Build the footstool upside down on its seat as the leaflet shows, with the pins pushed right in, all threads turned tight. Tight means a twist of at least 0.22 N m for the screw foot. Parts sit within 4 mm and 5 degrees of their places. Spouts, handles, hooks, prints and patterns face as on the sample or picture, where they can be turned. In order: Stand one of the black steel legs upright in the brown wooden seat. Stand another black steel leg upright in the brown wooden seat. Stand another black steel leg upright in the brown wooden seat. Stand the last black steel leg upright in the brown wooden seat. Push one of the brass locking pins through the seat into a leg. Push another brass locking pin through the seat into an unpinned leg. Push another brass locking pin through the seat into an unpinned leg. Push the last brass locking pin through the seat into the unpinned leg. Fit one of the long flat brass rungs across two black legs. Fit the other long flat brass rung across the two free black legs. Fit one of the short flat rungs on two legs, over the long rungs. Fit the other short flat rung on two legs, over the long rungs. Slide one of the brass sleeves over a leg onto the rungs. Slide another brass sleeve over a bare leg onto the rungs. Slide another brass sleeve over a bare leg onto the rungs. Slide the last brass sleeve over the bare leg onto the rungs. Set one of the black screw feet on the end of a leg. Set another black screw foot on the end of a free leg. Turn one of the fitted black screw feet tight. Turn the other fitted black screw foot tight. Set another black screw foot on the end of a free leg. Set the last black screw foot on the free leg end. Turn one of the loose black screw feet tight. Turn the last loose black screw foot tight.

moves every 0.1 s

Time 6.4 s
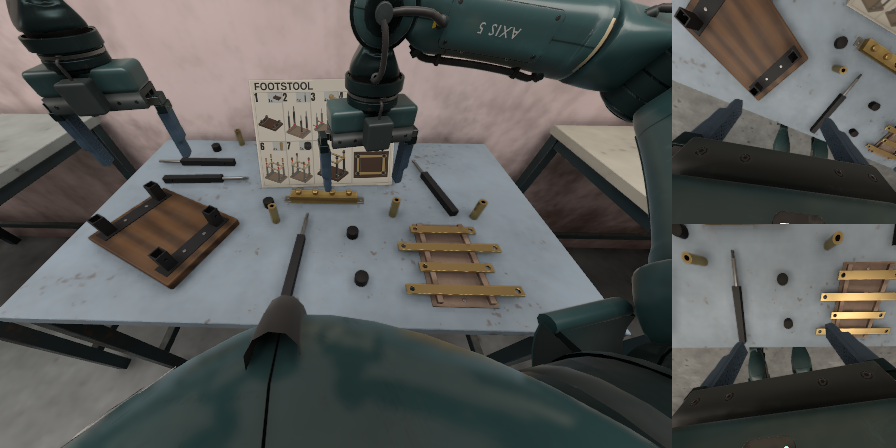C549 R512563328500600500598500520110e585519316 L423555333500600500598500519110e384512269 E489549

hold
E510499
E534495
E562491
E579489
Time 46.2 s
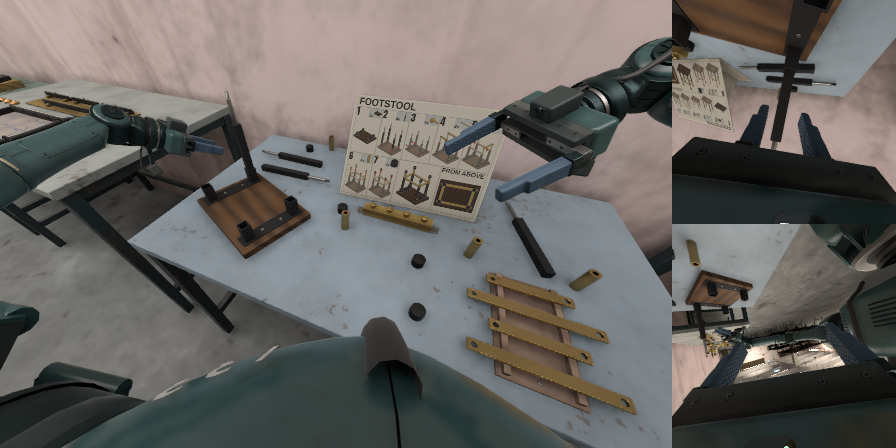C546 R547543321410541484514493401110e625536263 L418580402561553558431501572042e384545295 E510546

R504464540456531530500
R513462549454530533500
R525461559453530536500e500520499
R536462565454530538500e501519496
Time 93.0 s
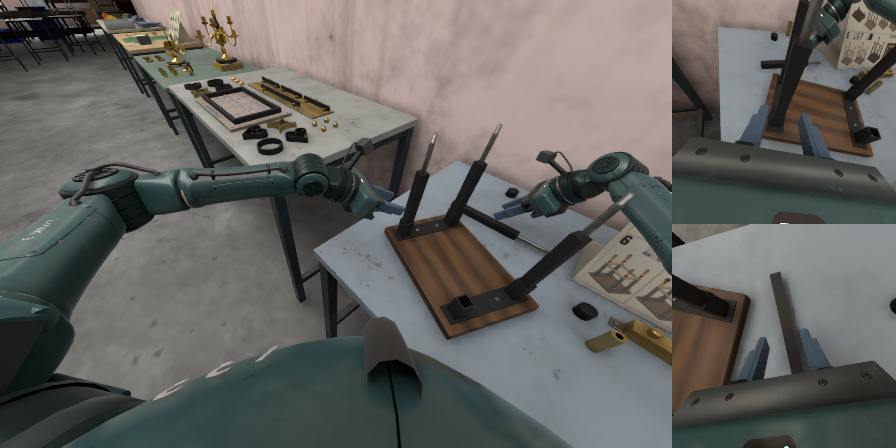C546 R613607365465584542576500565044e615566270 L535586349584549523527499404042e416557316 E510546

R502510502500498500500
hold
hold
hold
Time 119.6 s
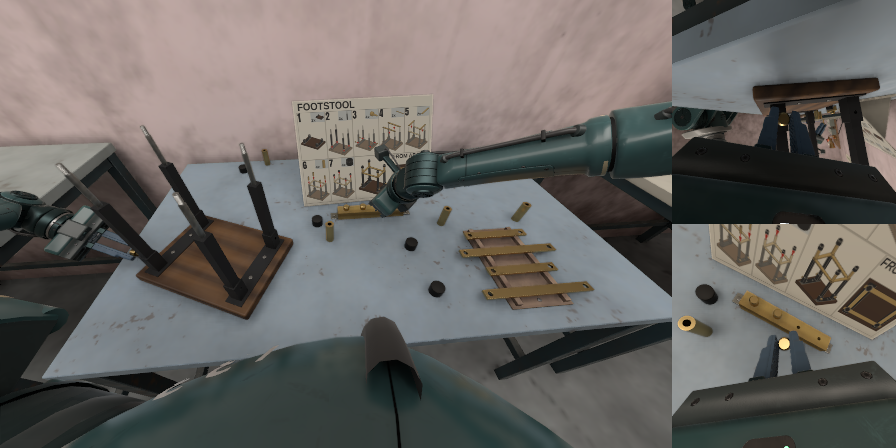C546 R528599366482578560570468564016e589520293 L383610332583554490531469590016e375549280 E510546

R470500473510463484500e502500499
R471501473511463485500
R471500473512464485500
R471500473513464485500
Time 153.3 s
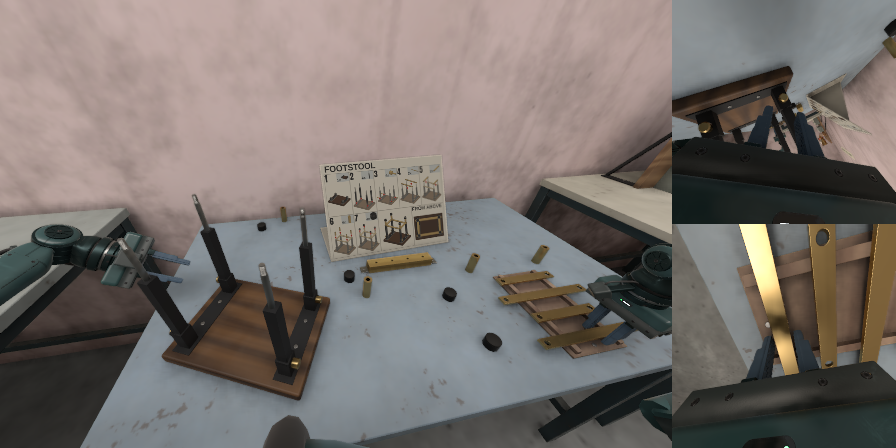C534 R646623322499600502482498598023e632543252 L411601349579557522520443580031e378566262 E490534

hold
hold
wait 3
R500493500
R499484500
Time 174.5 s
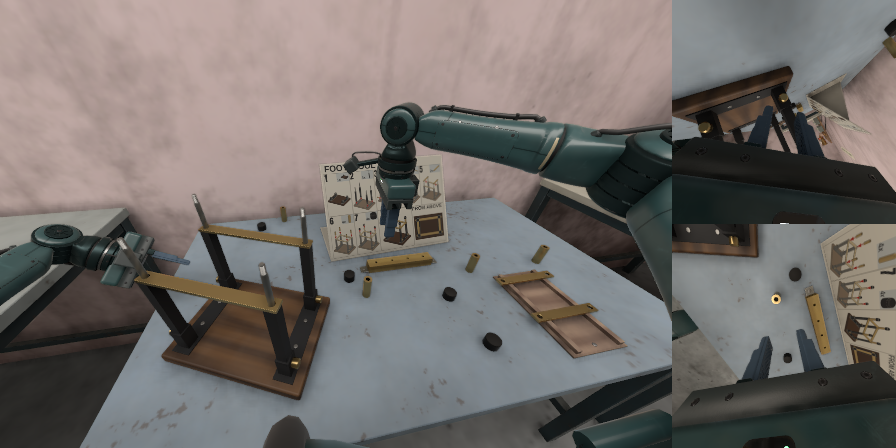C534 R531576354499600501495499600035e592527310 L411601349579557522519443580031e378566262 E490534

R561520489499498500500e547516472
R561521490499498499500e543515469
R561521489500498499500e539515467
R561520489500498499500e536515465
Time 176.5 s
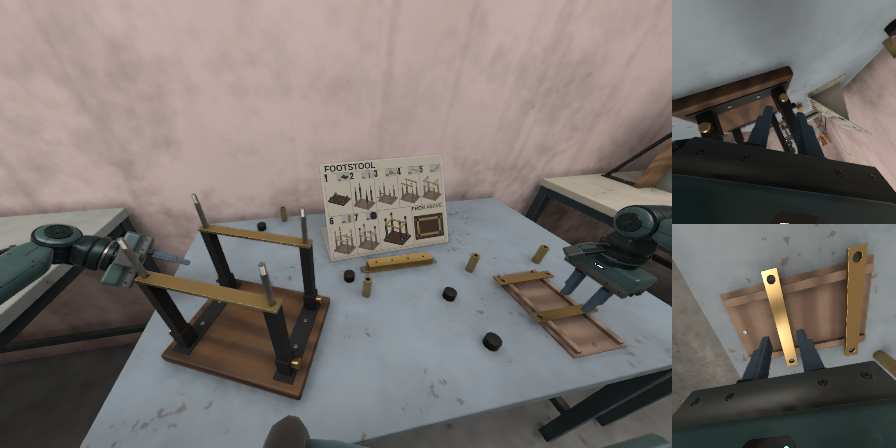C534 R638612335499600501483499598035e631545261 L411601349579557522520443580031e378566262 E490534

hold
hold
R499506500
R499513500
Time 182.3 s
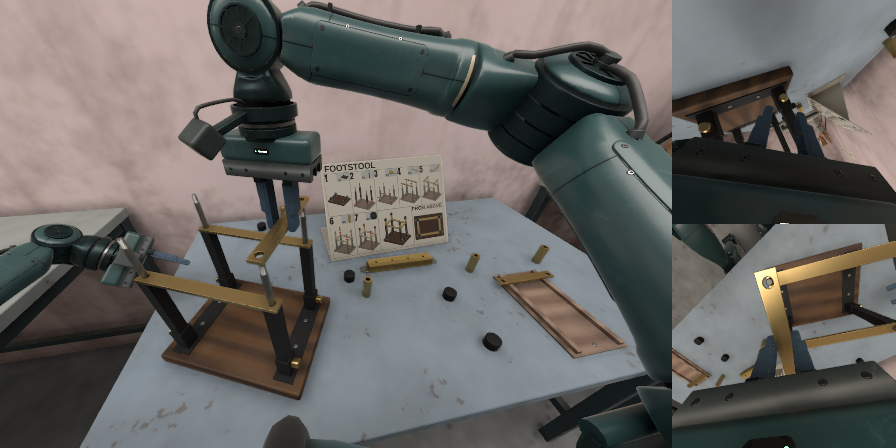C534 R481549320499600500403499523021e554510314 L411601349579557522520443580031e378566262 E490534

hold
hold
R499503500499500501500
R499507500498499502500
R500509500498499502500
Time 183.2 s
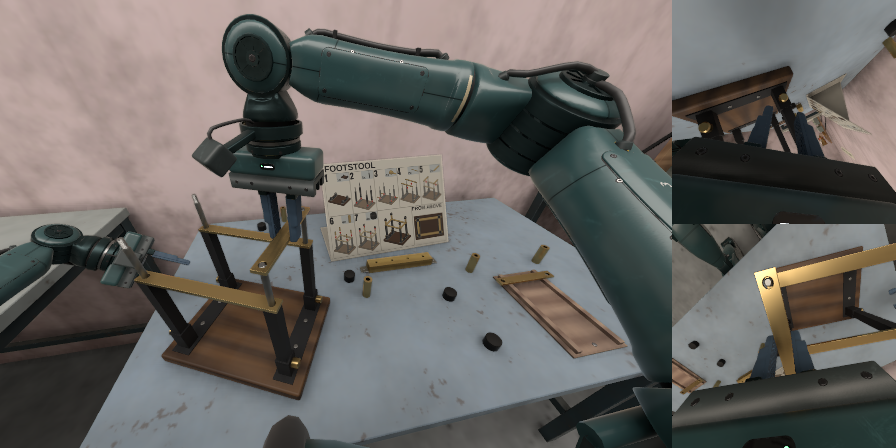C534 R481554320497600498402498522021e555514315 L411601349579557522520443580031e378566262 E490534

R500517500e502505502
R500522500
R500526500
R500527500
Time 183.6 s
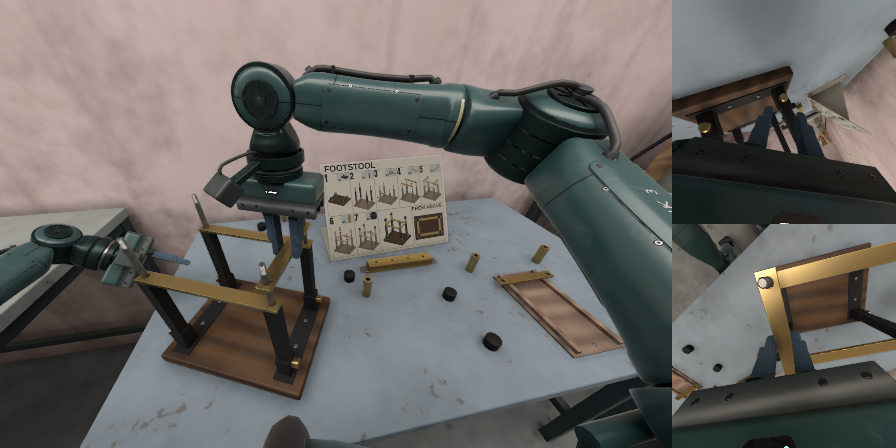C534 R481562320497600498402498522021e556517317 L411601349579557522520443580031e378566262 E490534

R500524500
R500517500
R500511500
hold
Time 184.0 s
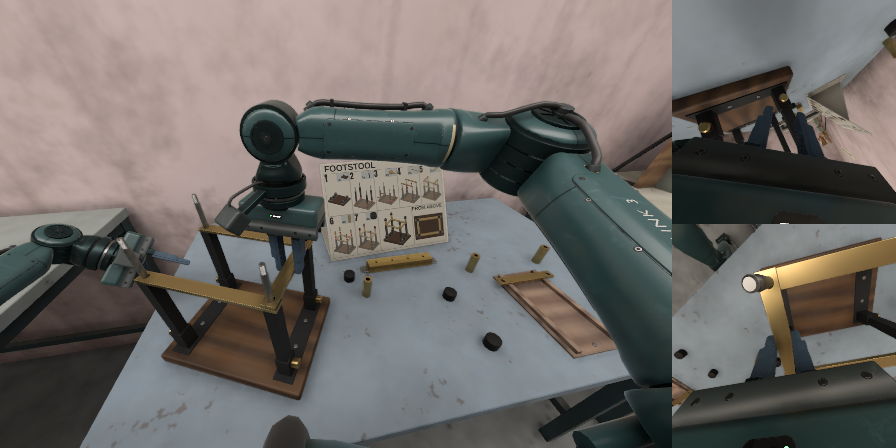C534 R481571321497600499403498522021e556521318 L411601349579557522520443580031e378566262 E490534

hold
hold
R500503500499499500515
hold
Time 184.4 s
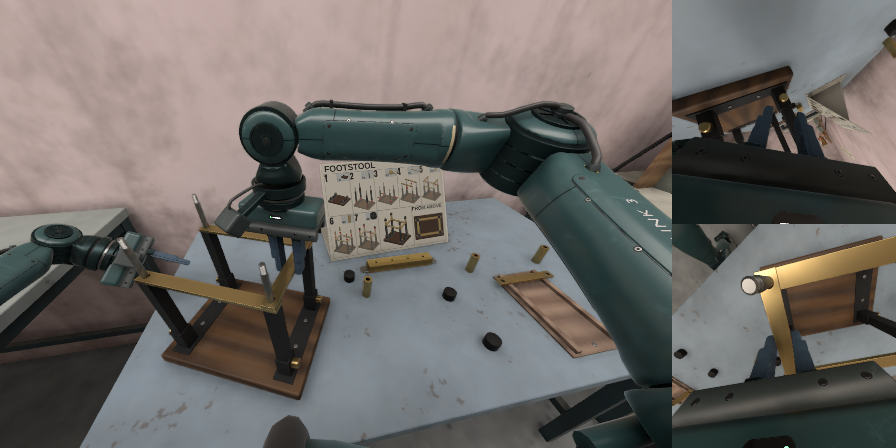C534 R481571321497600499402498522026e556521318 L411601349579557522519443580031e378566262 E490534

hold
hold
hold
hold
R500492500
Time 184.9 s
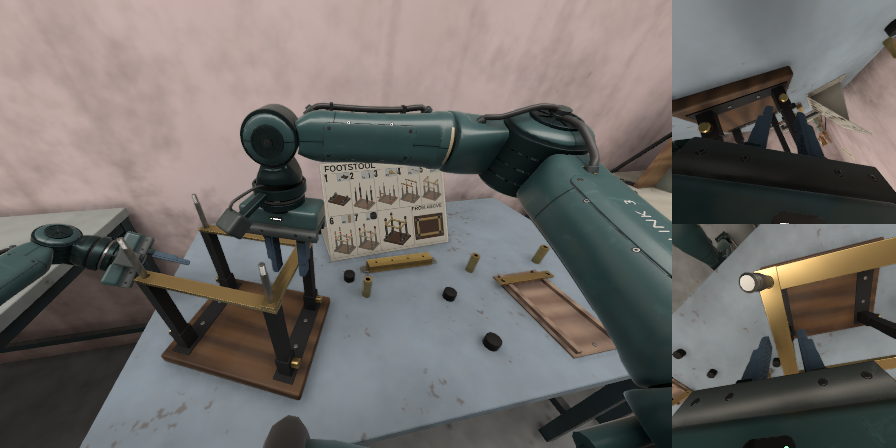C534 R481571321497600498402498521036e556522318 L411601349579557522520443580031e378566262 E490534

R502485500500501500497e503490497
R514479503500504500500e513488496
R529480508500507500500e527491495
R545490513499510500500e542498494
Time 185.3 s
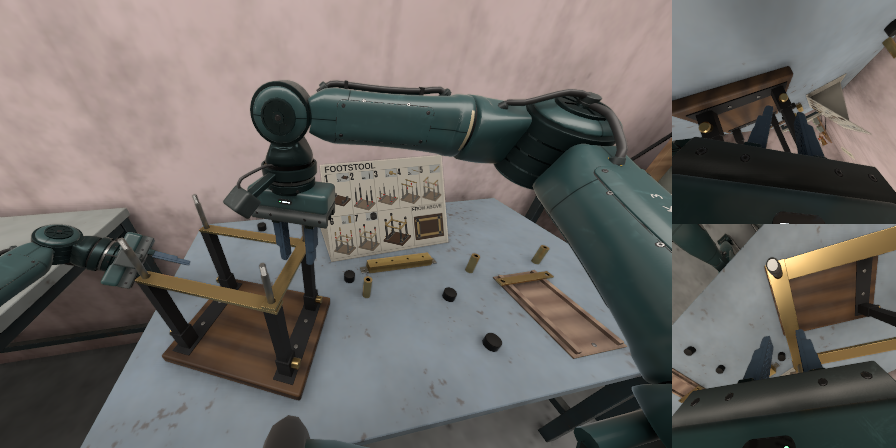C534 R486564322497600498404498527033e562518317 L411602349579557522519443580031e378566262 E490534

R555502516499512500500e551506493
R560508517500513499500e555510490
R561510517500513499500e553511486
R561511517500513499500e551512482
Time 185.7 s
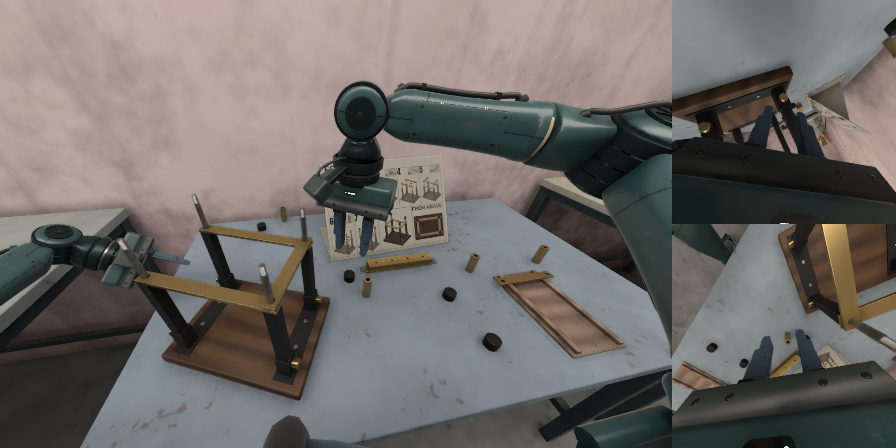C534 R510566329497600499410498543033e584521312 L411601349579557522519443580031e378566262 E490534

R560511517500513499500e548512479
R560511516500513499500e544513477
R560511516500513499500e541514475
R560513517500513499500e538516474
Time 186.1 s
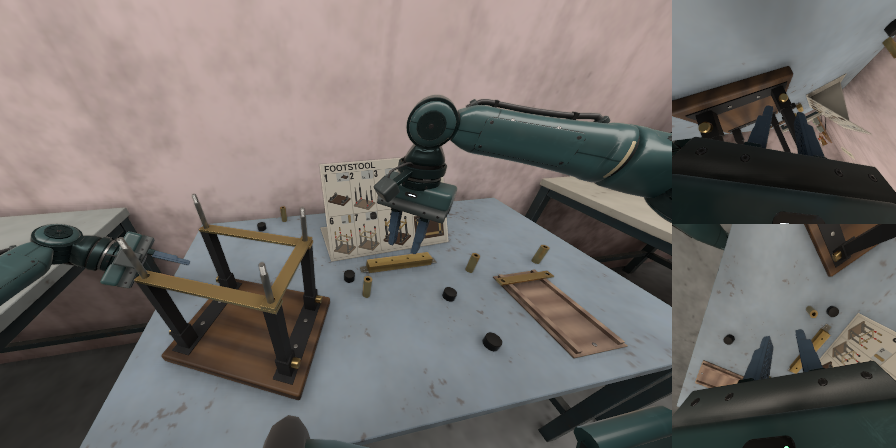C534 R535571335497600499420498559033e602527303 L411601349579557522519443580031e378566262 E490534

R560515517500514499500e533514474
R559517516500513499500
R558518516500513499500
R558521516500513499500
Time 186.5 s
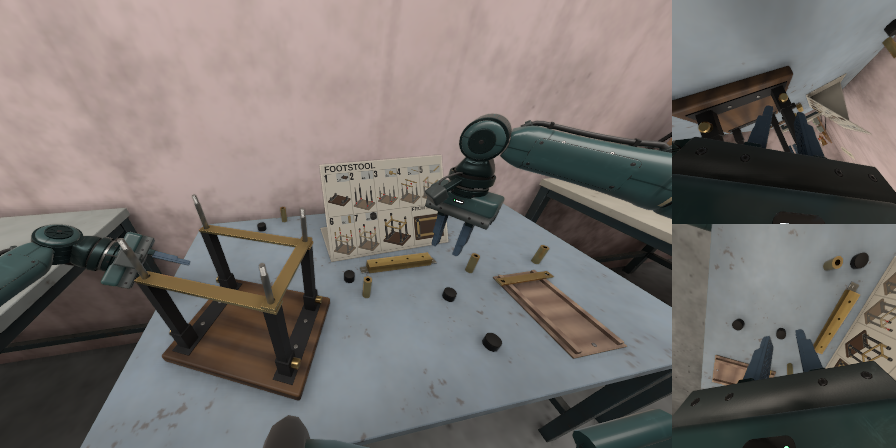C534 R560578342498600499432499574033e615533292 L411601349579557522519443580031e378566262 E490534

R557522516500513499500
R556524515500512499500
R556525516501512500500
R556526516501512500500e509507486
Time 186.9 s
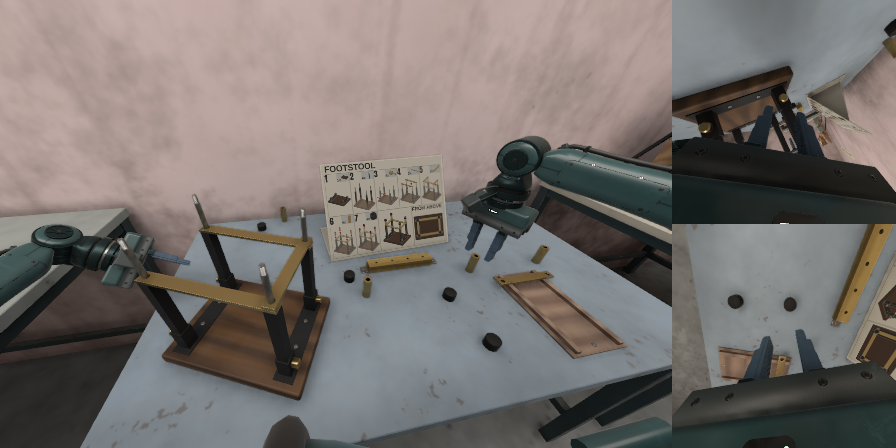C534 R583588349498600500447499585033e621539284 L411602349579557522519443580031e378566262 E490534

R555527515500512499500e506505490
R555527515500512499500e503505495
R555527515500512499500
R555527515501513499500
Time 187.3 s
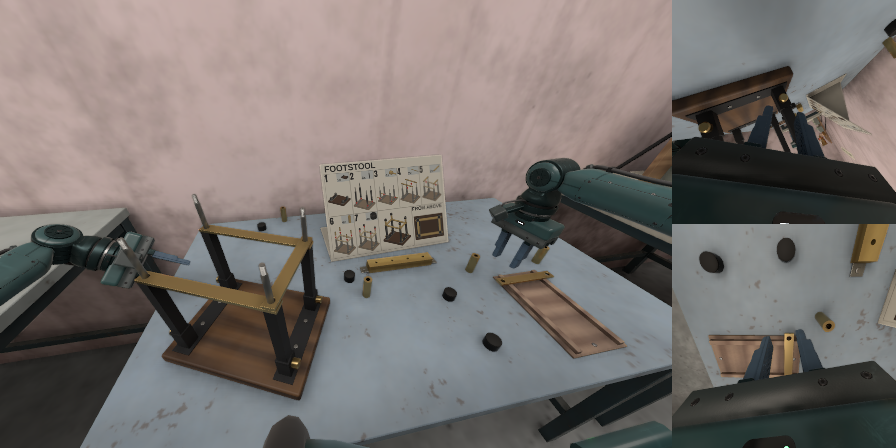C534 R607599355498600500463500593033e623541282 L411601349579557522520443580031e378566262 E490534

R553527516501512499500
R550525515501511500500
R544522514501510500500
R532516510501508499500
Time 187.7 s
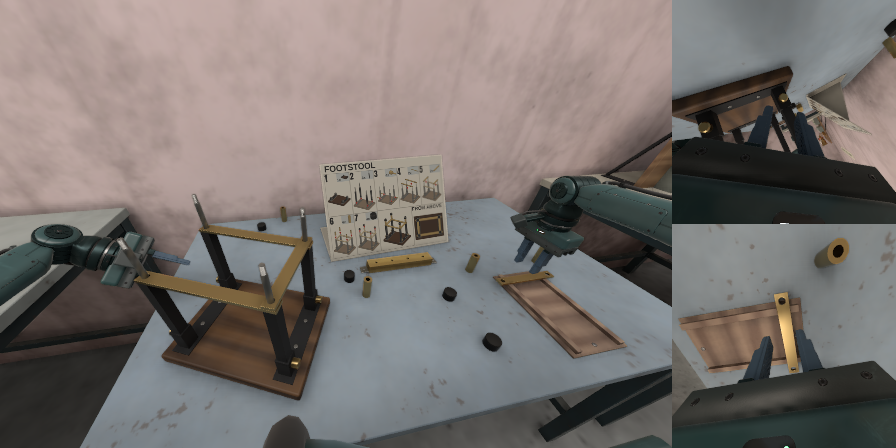C534 R628609360498600501478499598033e620544287 L411601349579557522520443580031e378566262 E490534

R520510507500505499500
R508504504
hold
R500500500501500500500
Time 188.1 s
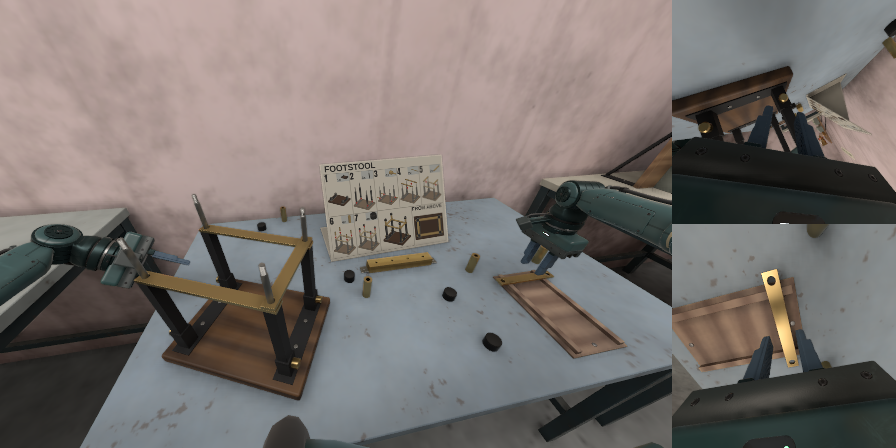C534 R633612362499600500483499599033e618546290 L411601349579557522520443580031e378566262 E490534

R500500500
hold
hold
hold
R499500500
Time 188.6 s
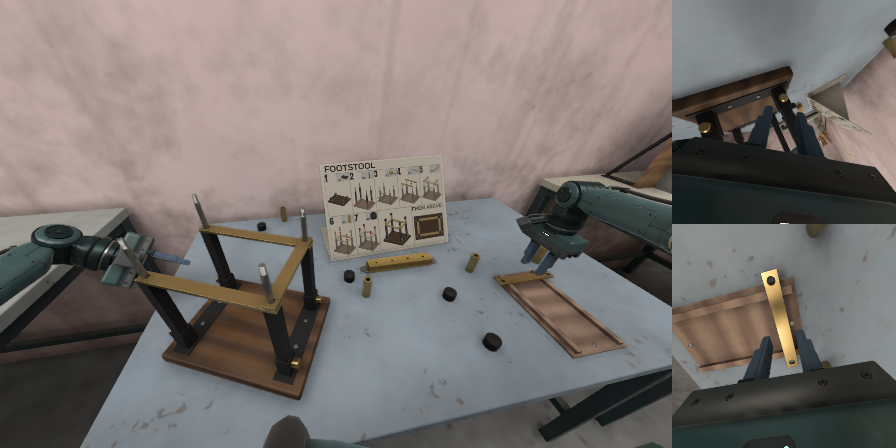C534 R633612362499600501483499599033e618546289 L411601349579557522519443580031e378566262 E490534

hold
R499500500
hold
hold
hold
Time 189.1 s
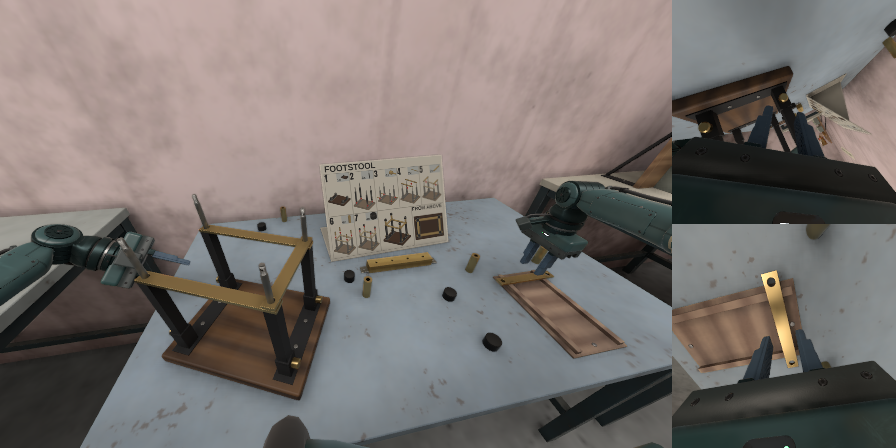C534 R633612362499600501483499599033e618546289 L411601349579557522520443580031e378566262 E490534

R500506500
R500512500
R500520500e497502505
R500523499e497504505
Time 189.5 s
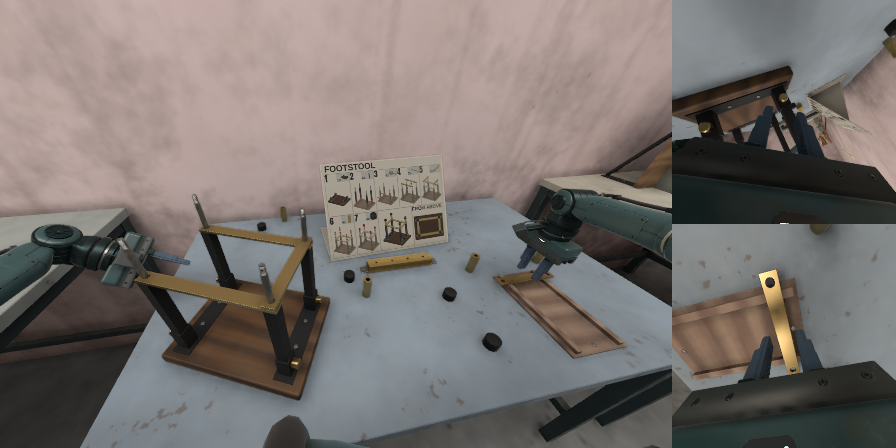C534 R633618362499600501483499599033e617547290 L411601349579557522520443580031e378566262 E490534

R500520500
R500514500
R500506500
R500502500
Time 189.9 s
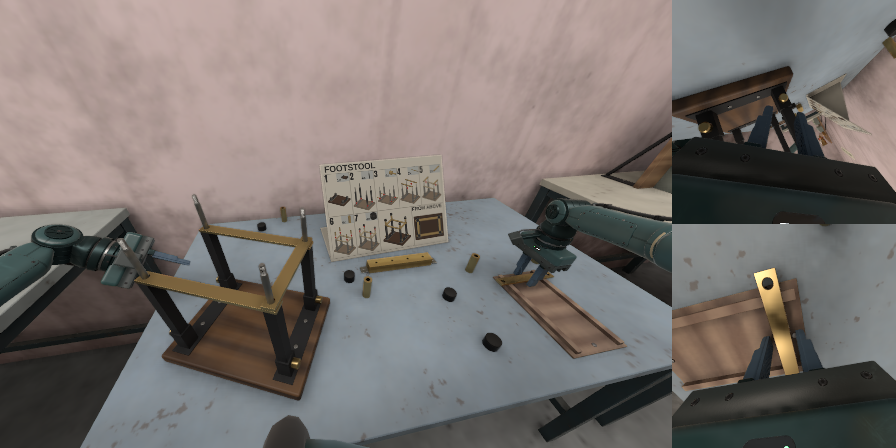C534 R633623362499600501483499599033e616549291 L411602349579557522519443580031e378566262 E490534

hold
R500500500500500500467
hold
hold
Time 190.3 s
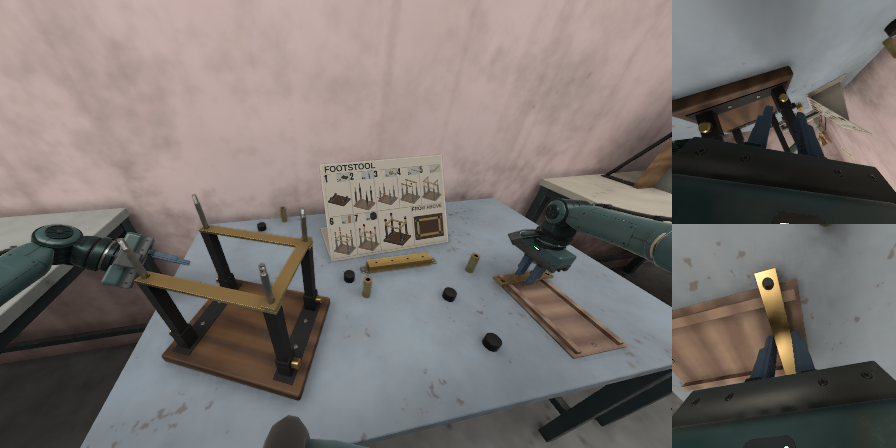C534 R633623362499600501483499599022e616549291 L411602349579557522520443580031e378566262 E490534

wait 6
R501499500
hold
hold
hold
R500493500 L498498497502501503500
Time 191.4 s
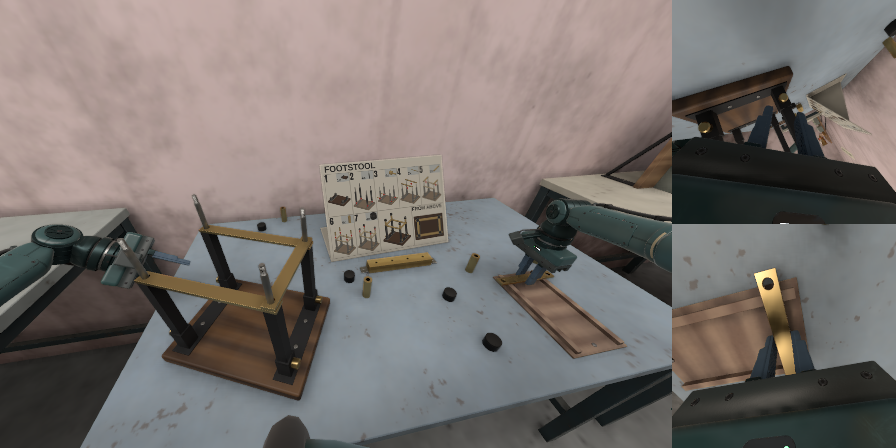C534 R633623362499600501483499599021e616549291 L411602349579557522520443580031e378566262 E490534

R499484500 L496494492506502506500
R496471500 L492487485511505511500
R490460500 L488482479516508516500
R480454500 L484476473520512521500
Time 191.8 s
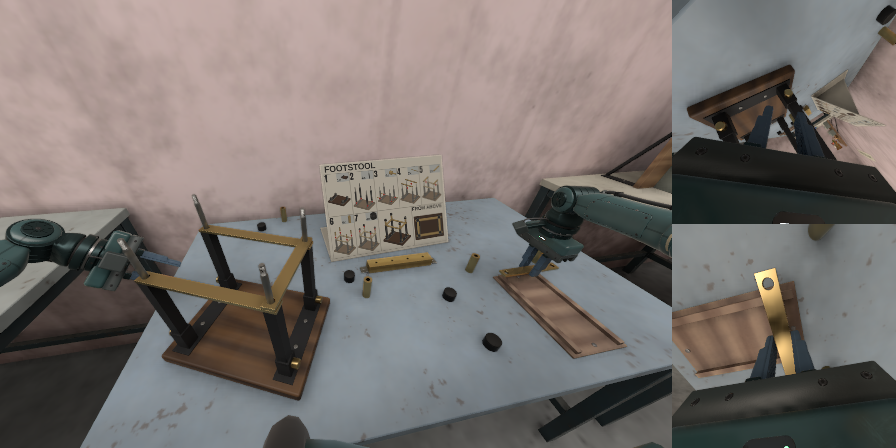C534 R631613362499600501483499599021e618545289 L408597343571565526533436569031e373562254 E490534

R471452500 L481472467522515525500
R463453500 L480470465521517528500
R460453500 L481469465519518529500
R458454501e496485504 L481470465517520530500
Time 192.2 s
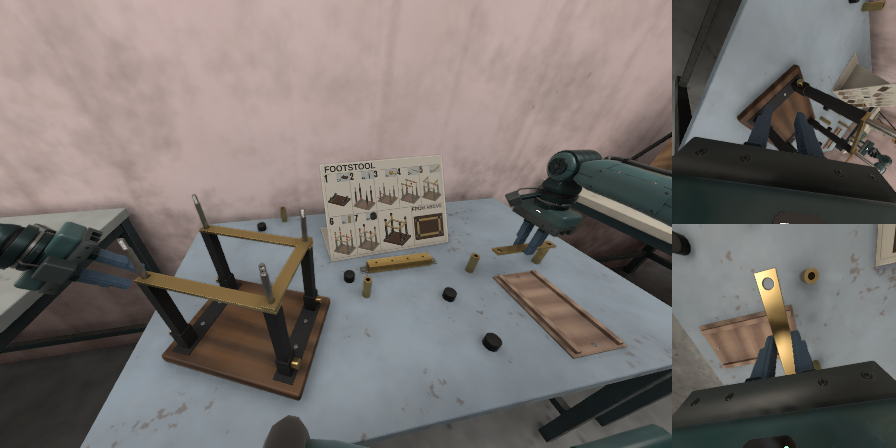C534 R617593362499600501483498599021e620540287 L400585329550580534571440537031e366553236 E490534

R457453501500501500500e493481508 L480469465515521530500
R457454500 L480469464513521530500
R457454500 L480469465511521530500
R458454500 L482473469507519527500
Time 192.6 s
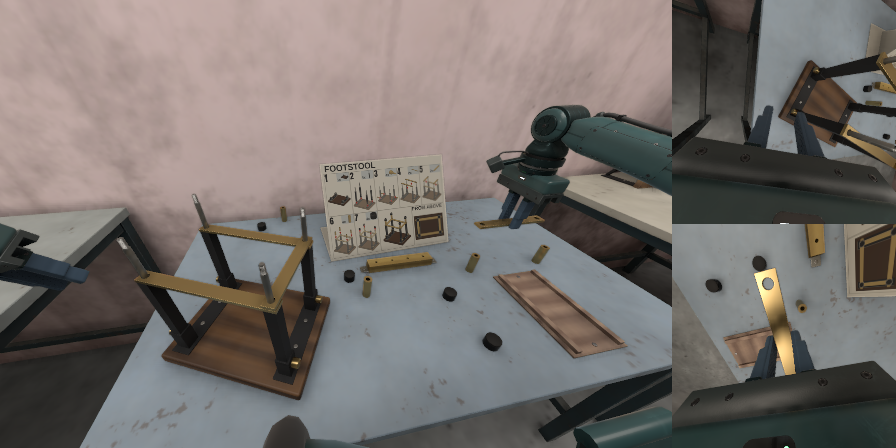C534 R600574362499600501484499599021e617533290 L391572315524588541596473502031e365545222 E490534

R457453501 L485477474504517523500
R457454501 L490484482502512516500
R458455501 L494490489501507510500
R461457500499501500500e476477515 L497496495501503505500
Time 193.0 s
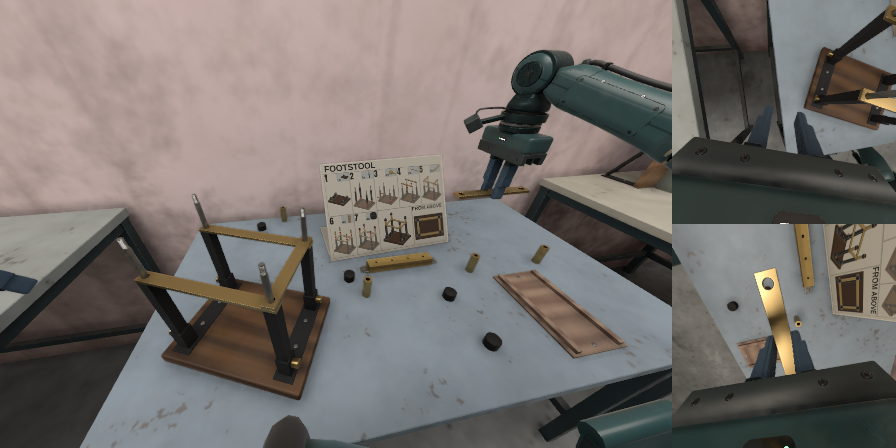C534 R582555362499600501483499599021e609525297 L386565307508590542599499484031e365542215 E490534

R465461500e476473511 L499499498
R474471500e482476505
R484482501e488482501
R493492501
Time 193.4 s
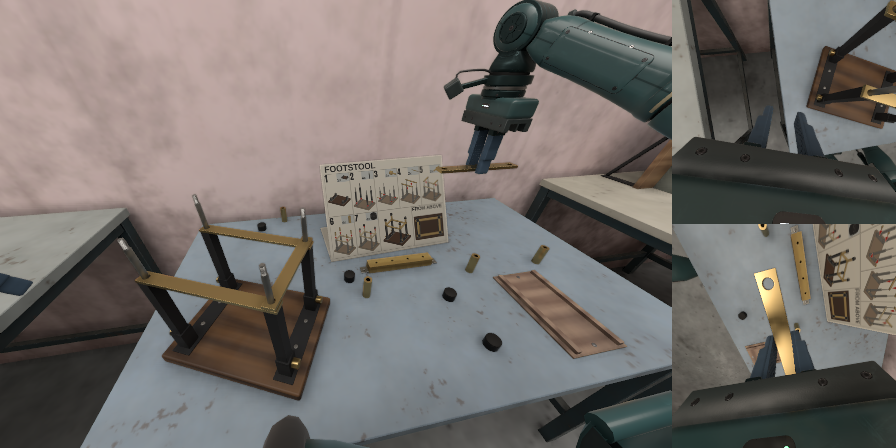C534 R571543362499600500484500599021e601516300 L386565306507590542598500483031e365542214 E490534

R498497500
hold
hold
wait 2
B500500502
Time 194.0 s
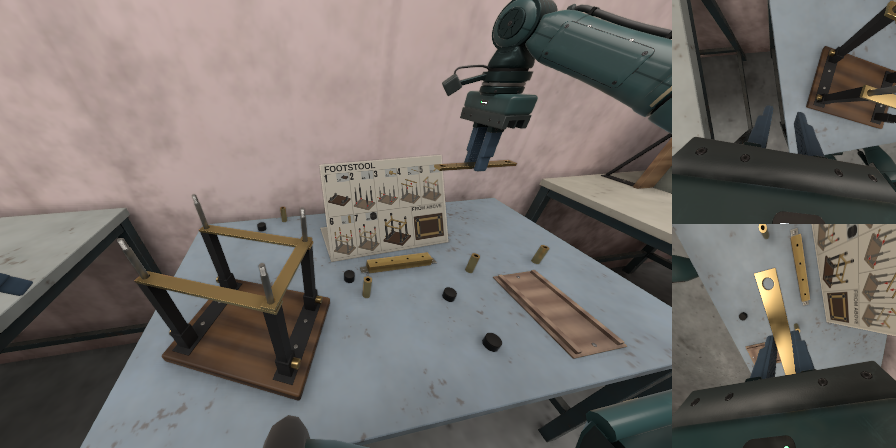C534 R570542362499600500484500599021e600515300 L386565306507590542599500483031e365542214 E490534

B499499507
B498498516
B496497525
B495496534
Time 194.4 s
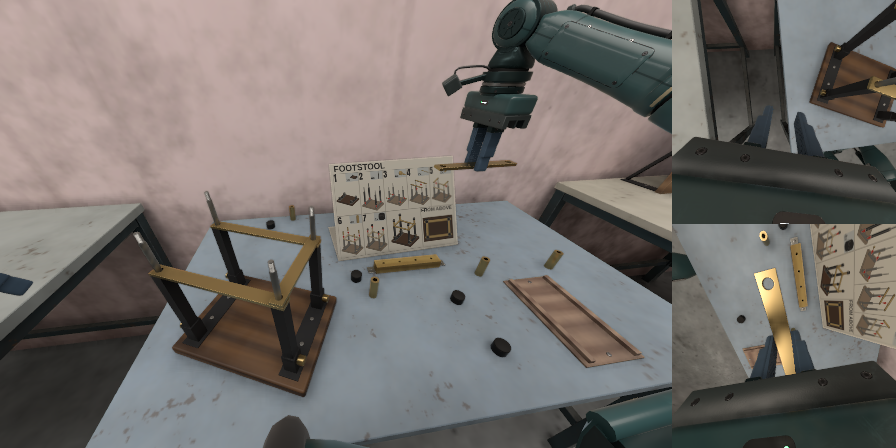C534 R570542362499600500484500599021e601515299 L386565306507590542599500483031e365542216 E490534

B494495541
B493495549
B491494556
B490493563
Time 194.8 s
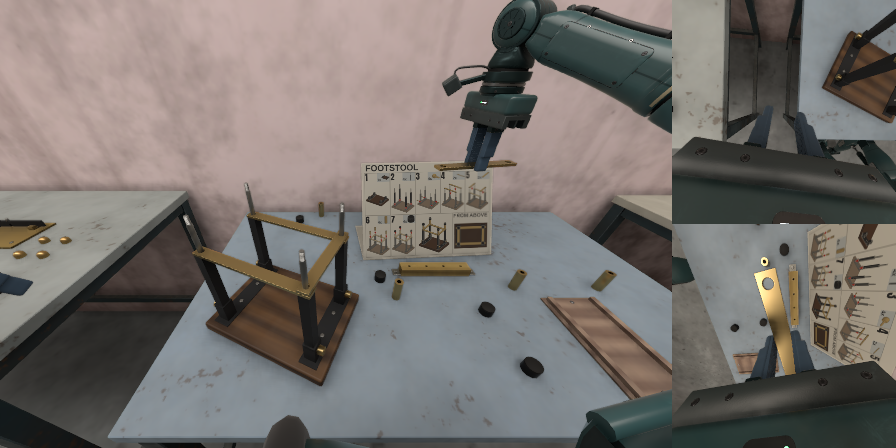C534 R570542362499600500484500599021e602515298 L386565306507590542599500483031e365542218 E490534

B490492568
B490492573
B489491578
B488490582
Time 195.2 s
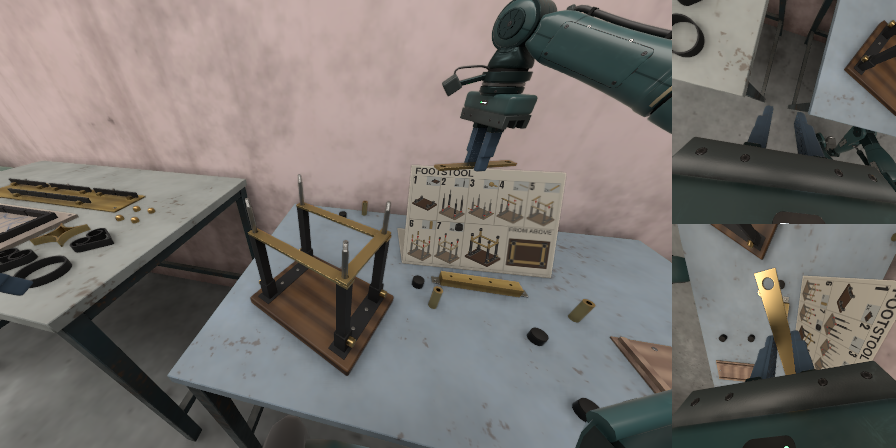C534 R570542362499600500484500599021e600515300 L386565306507590542598500483031e365542214 E490534

R500499500501500500500 B488490584
B488490585
B488490587
B488490587
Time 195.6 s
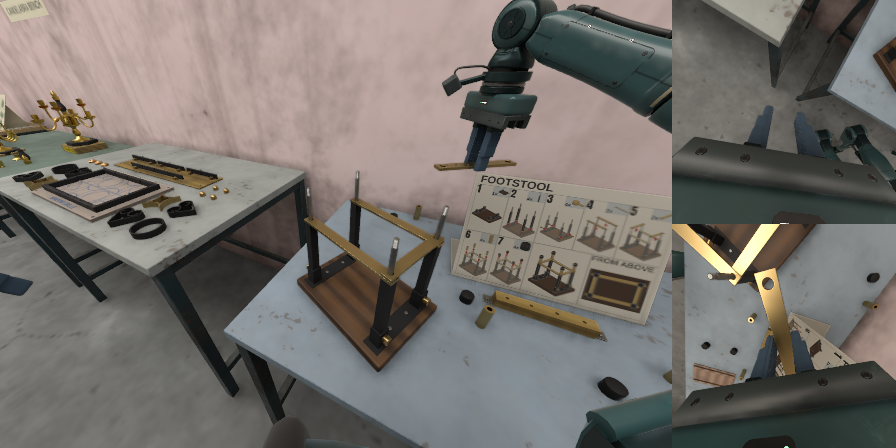C534 R570542363499600501484499599021e600515300 L386565306507590542598500483031e365542214 E490534

B488490586
B488491584
B488491582
B489491578
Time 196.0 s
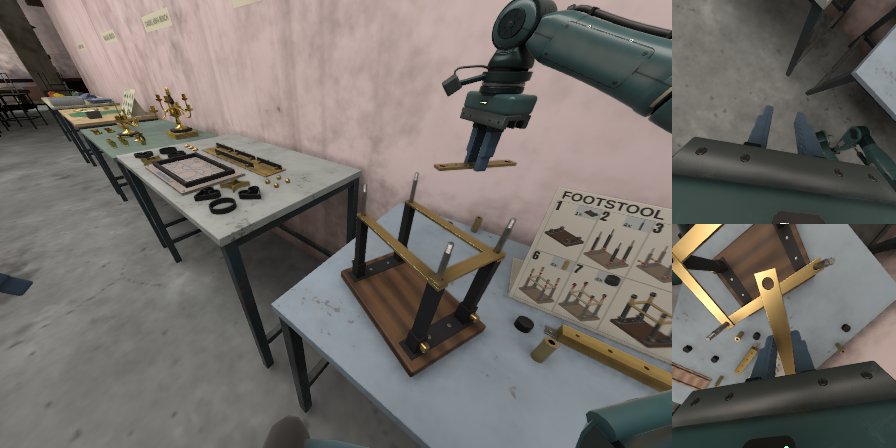C534 R570542363499600501484499599021e600515300 L386565306507590542598500483031e365542214 E490534

B489491573
B490492568
B491493562
B492494556
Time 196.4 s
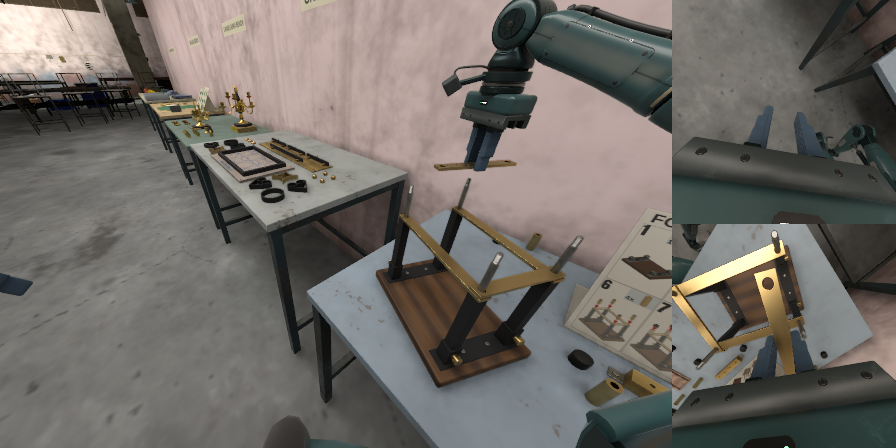C534 R570542363499600501484499599021e602515298 L386565306507590542598500483031e365542218 E490534

B493495549
B494495542
B495496534
B496497525
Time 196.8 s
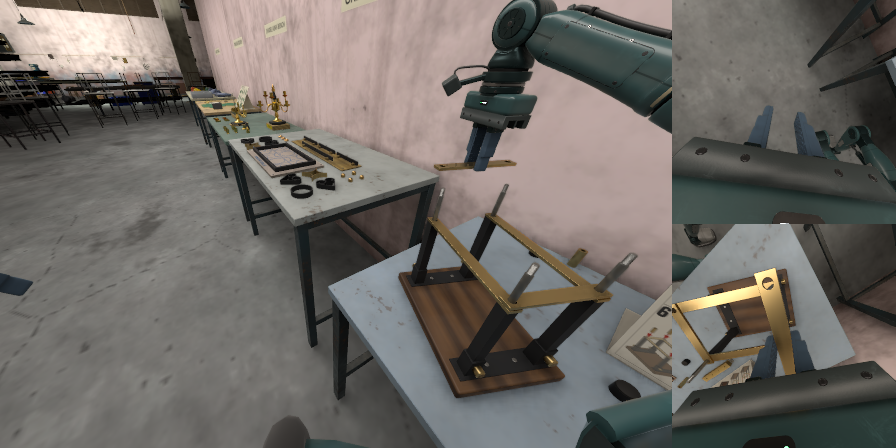C534 R570542363499600501484499599021e601515299 L386565306507590542598500483031e365542216 E490534

B498499516
B499499508
hold
hold
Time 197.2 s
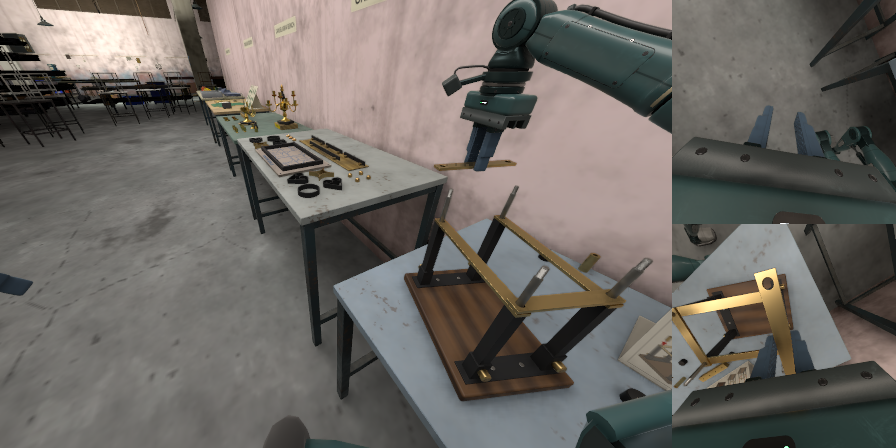C534 R570542363499600501484499599021e600515300 L386565306507590542598500483031e365542214 E490534

hold
hold
hold
R505501497500501500500
R509503495500502500500
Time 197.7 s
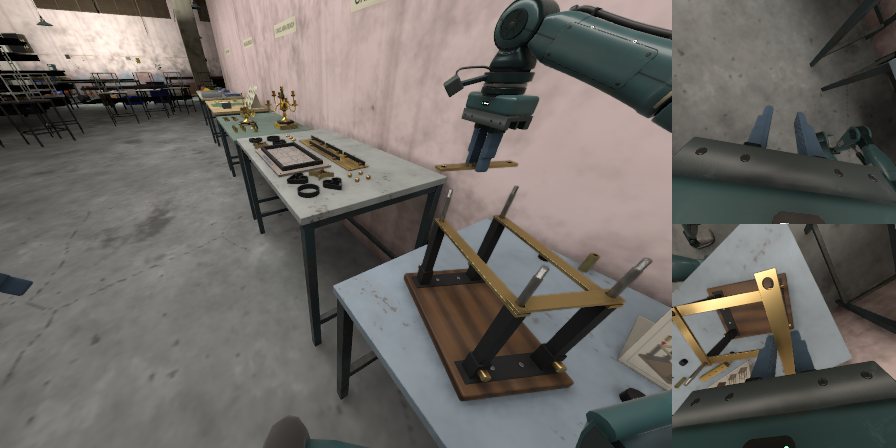C534 R571542362499600501484499599021e601515299 L386565306507590542599500483031e365542214 E490534

R515508492500504500500
R517514491500504500500
R513516493
R506513496
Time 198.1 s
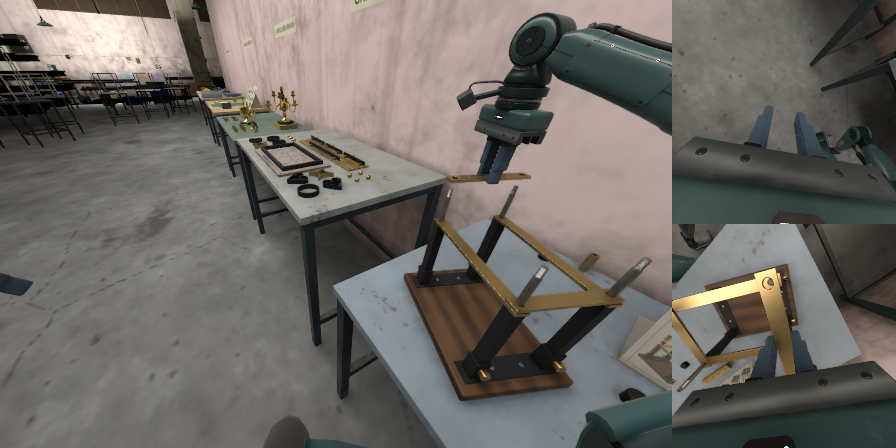C534 R577547359499600501489499599021e607519296 L386565306507590542598500483031e365542215 E490534

R501507499
R500502500500501500500
hold
hold
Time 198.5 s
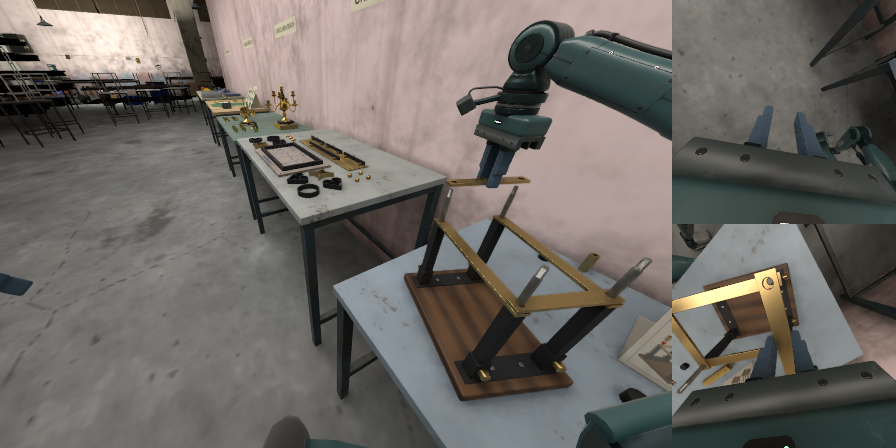C534 R577549359499600501490499599021e608520295 L386565306507590542598500483031e365542214 E490534

R499503500
R498506499500500501500
R499508499
R499508500
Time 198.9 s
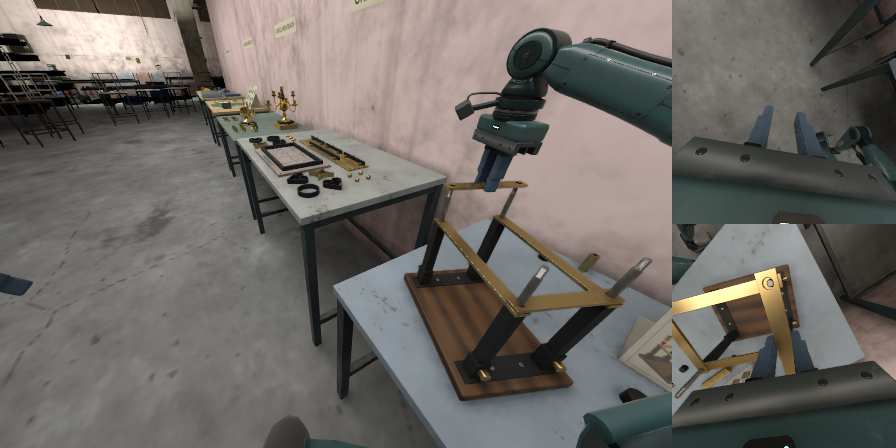C534 R576552359498600501490499600021e609521295 L386565306507590542598500483031e365542214 E490534

R500510500
R500511500
R500514500
R500518500
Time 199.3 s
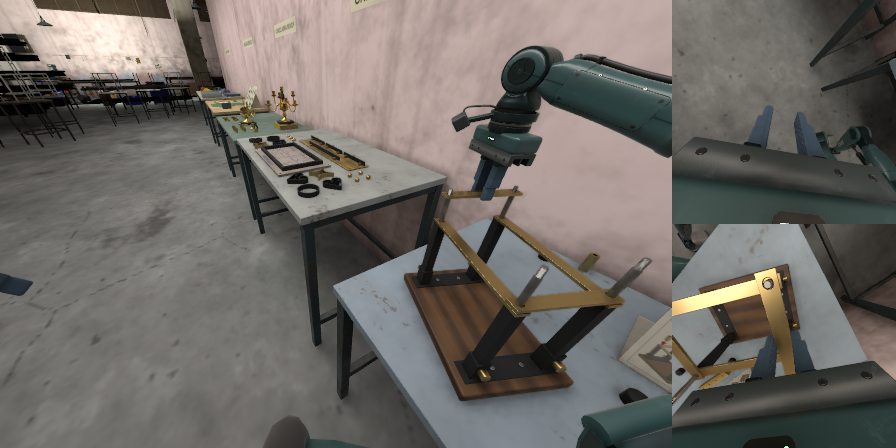C534 R576557359498600501490499599021e610523295 L386565306507590542598500483031e365542214 E490534

R500523500e504505498
R500525500
R500525500
R500523500
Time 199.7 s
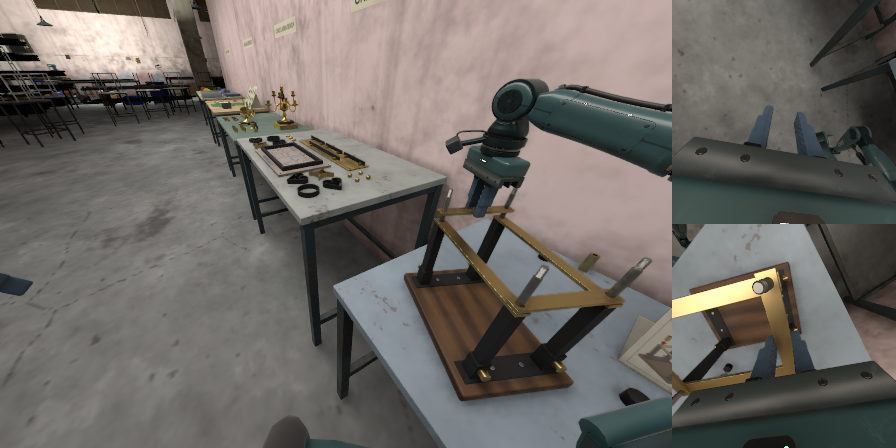C534 R576568359498600501490499600021e612526294 L386565306507590542598500483031e365542214 E490534

R500517500
R500510500
R500504499
hold
